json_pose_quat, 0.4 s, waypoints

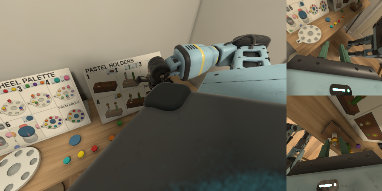R 283 -390 112, 1 -1 -100, 48 -88 1, 31. L 412 296 249, 7 -77 -63, -99 -10 2, 34. Base. Head -54 46. Camera 120 -66 548, 41 -57 -72, -81 -58 0
{"right": {"position": [0.283, -0.390, 0.112], "rotation": [0.003, 0.969, 0.246, 0.002], "gripper": 0.031}, "left": {"position": [0.412, 0.296, 0.249], "rotation": [0.293, 0.675, -0.602, 0.311], "gripper": 0.034}, "base": [0.000, 0.000, 0.000], "head": [-0.950, 0.800]}

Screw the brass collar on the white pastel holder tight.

{"right": {"position": [0.283, -0.390, 0.113], "rotation": [0.003, 0.970, 0.244, 0.002], "gripper": 0.000}, "left": {"position": [0.412, 0.296, 0.248], "rotation": [0.290, 0.674, -0.603, 0.315]}}
